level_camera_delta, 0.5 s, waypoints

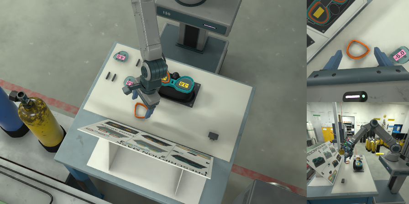R -56 1247 577, -23 96 -15, -53 1 85, 83. Camera 1288, -1 90 43, 100 1 0

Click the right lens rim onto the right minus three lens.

R496520498501501500500
